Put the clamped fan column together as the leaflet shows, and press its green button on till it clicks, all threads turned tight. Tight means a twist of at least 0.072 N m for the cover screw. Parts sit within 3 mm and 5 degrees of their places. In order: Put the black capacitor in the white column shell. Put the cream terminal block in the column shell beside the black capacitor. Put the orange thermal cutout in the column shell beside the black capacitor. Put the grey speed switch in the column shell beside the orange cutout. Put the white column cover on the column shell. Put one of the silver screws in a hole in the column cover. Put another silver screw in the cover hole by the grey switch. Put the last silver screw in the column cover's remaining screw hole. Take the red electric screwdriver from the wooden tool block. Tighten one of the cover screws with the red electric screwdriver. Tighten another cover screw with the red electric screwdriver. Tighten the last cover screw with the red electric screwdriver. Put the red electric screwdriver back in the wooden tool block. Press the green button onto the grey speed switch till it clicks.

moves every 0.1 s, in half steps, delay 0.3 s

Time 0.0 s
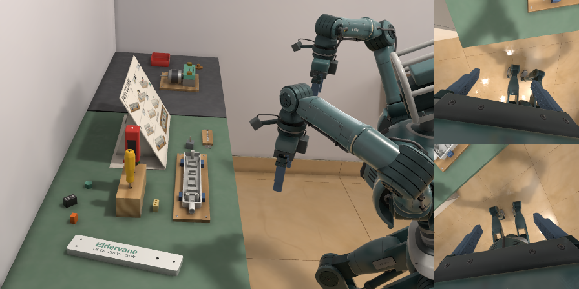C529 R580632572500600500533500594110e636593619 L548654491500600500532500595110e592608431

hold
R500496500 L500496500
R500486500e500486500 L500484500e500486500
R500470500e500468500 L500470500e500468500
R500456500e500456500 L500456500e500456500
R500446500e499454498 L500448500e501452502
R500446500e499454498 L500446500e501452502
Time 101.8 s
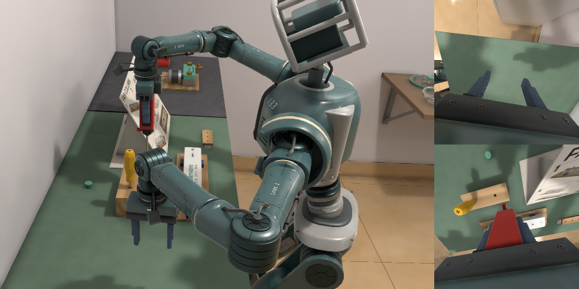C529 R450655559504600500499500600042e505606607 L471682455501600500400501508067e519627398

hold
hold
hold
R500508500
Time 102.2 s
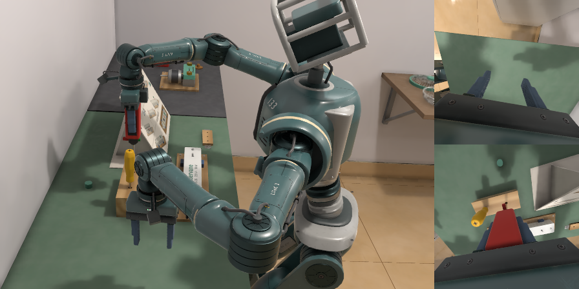C529 R445658553503600500499500600042e502608600 L471682455501600500400501508067e519627398

R500516500503498500500
R500522500
R500522500
R500528500
R500536500
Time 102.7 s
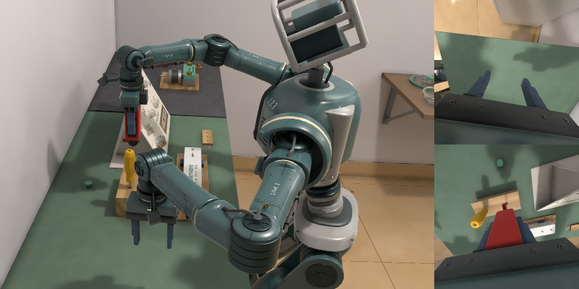C529 R445661553503600501498499600042e501609599 L471682455501600500400501508067e519627398

R500550500
R500560500
R501554502
R501538502
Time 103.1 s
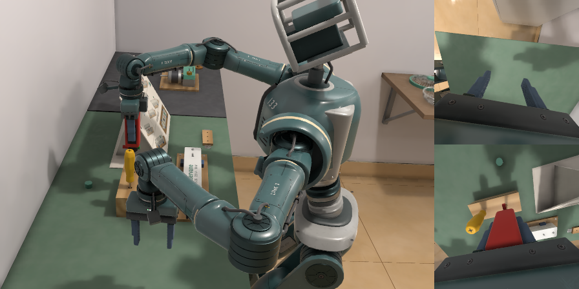C529 R445668553503600501498499600042e501613600 L471682455501600500400501508067e519627398

R500518500
hold
hold
R500500500500500500514 L476508502500512500475
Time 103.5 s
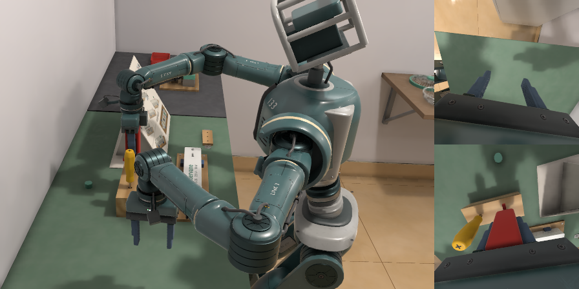C529 R445678553503600501497499600042e500618601 L471682455501600500400501508067e519627398

R500494500 L450516505500526500500
R498470501 L424524508500540500500
R498442501 L410528510501546502500
R501414502 L401530509501550502500
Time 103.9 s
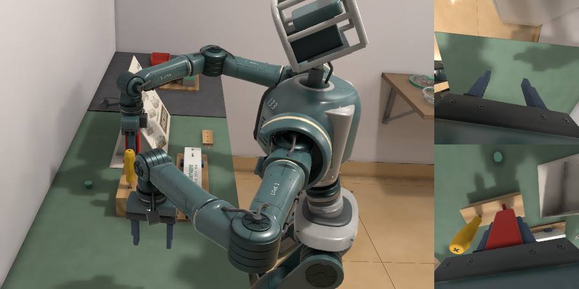C529 R445678553503600501497499600042e500618601 L469682455501600500401501511062e518627399

R503398503 L400532508500552503500
R514398517500504500500 L400532510500552503500
R528416537500508500500 L400530510500552503500
R542458564500512500500 L400530510500552500500e438508557
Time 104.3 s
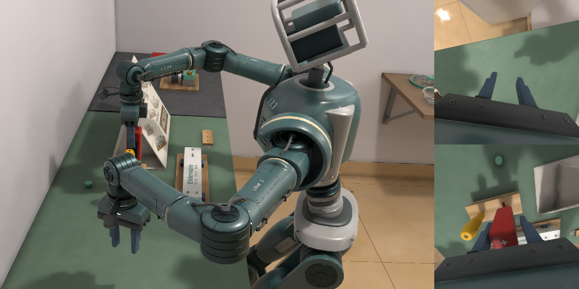C529 R445665554503600501498499600056e501610600 L449688457501600500411501545042e502629407

R555502582500514500500 L400530510500552500500e440506563
R561530590500516500500 L398530509500550503500
R562538591500518500500 L403530508500548503500
R561540590500518500500e561516590 L417526506501542502500
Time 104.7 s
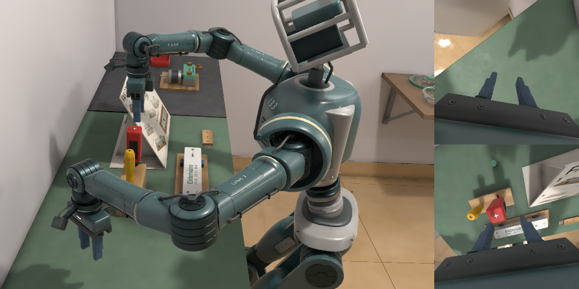C529 R451651563502600501504499600056e508604614 L429695459501600500433501575042e488631419

R561538590500516500500e569512583 L435520507501534502500
R561536590500516500500 L461510503500520503500
R561534590500516500500
R563536588500516500500 L497500500498502501500
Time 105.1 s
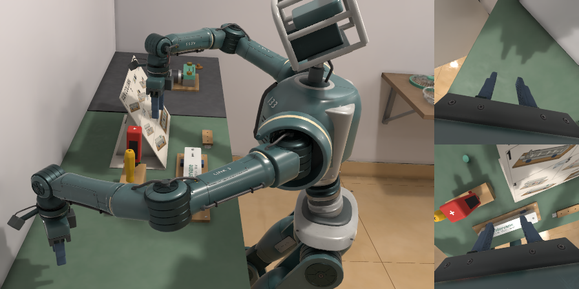C529 R464659582502600501516499599056e520607633 L410701460500600501460500592042e478635433

R560538588500516500500
R560538588500518500500 L500500500500500500500
R560536591500518500500
R561536590500516500500
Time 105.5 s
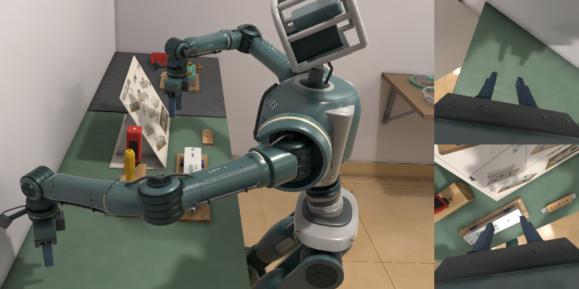C529 R477666600501600500527500596056e537613648 L407701461500600500466500594042e477635435

R560536588500516500500e594522532
R560536588500516500500e596520525
R559534587501516502500
R552530576501514502500
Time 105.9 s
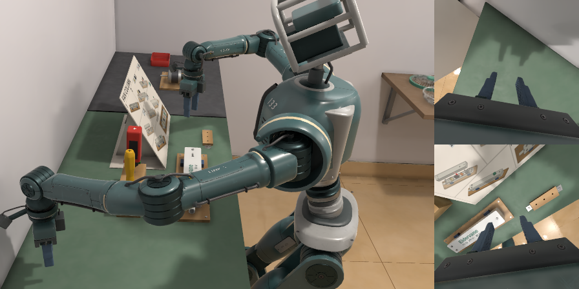C529 R489674619501600500539500592056e556618657 L407701460499600500466500594042e477635435

R540524561500512500500
R521514535
R507506512502502499500
R500500500
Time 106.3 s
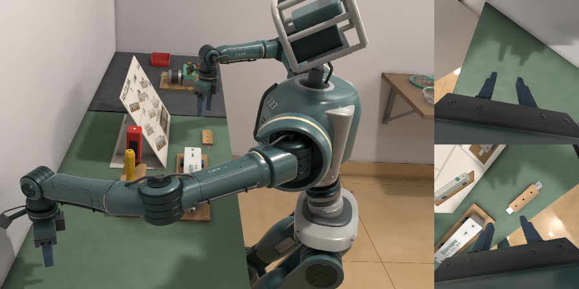C529 R500680635499600500549501587056e573623659 L407701461499600500466500594042e477635435

hold
hold
hold
hold
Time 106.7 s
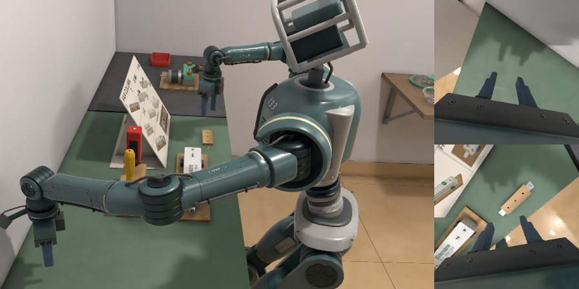C529 R502682638500600500550500586056e574623659 L407701460499600500466500594042e477635435

L499500498
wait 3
B500498498
B501493490
B503486480
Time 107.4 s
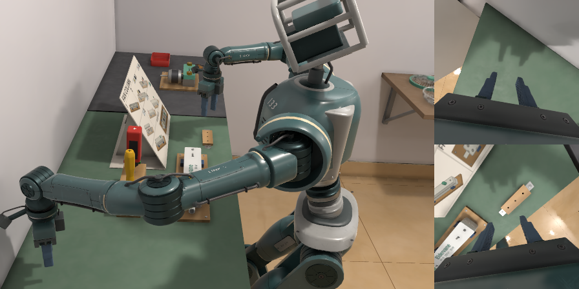C529 R502682638500600500550500586056e574623659 L407701460499600500466500594042e477635435

B504479469
B504472461
B504468454
B505465451
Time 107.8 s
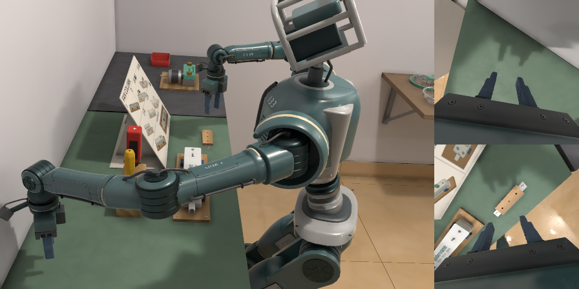C529 R508682646500600500554500584056e581623664 L404701474500600500471499596042e473635445

B505465450
B505466452
B504470457
B504475464
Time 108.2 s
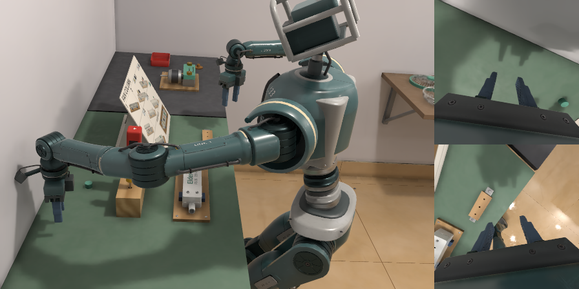C529 R528682668500600500566500576056e603623676 L401701511500600500484500599042e465635474

B503481472
B502488482
hold
hold
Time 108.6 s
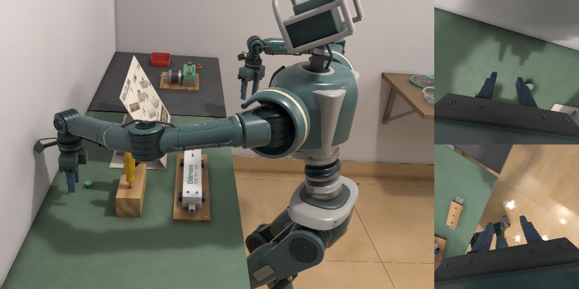C529 R546682683500600500573500568056e621623682 L402701541500600500495500600042e462635497

hold
L500500500
hold
hold
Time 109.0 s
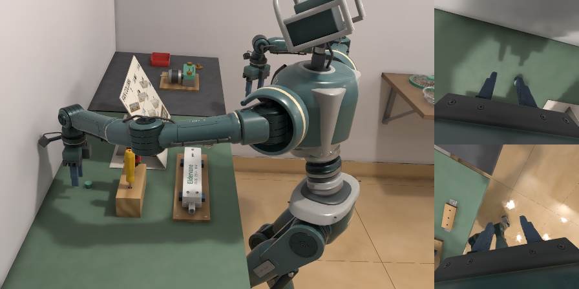C529 R548682684500600500574500567056e623623683 L402701544500600500496500600042e462635499

hold
L513498523
L525500546
L528510552
L523522541
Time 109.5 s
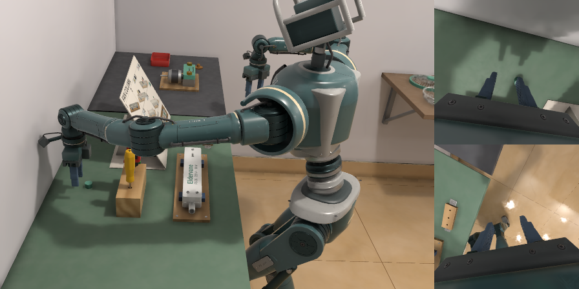C529 R548682684500600500574500567056e623623683 L403701544500600500496500600042e462635499

L513520523
hold
hold
hold
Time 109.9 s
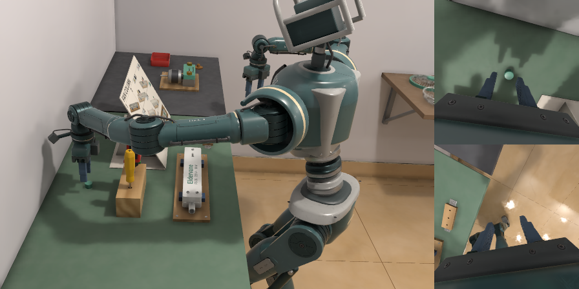C529 R548682685500600500574500567056e623623683 L407703553499600500496500600042e462636502

L503516500
L503532500502500499494
L502542499
L500536500
L500522500
